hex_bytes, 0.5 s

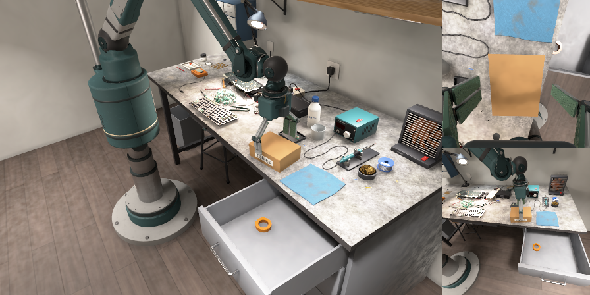R 143 718 1031, 0 100 0, -76 0 -65, 164. Camera 1543, -5 57 82, 100 9 0

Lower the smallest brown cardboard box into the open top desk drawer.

8017FA9BC8028108013EB
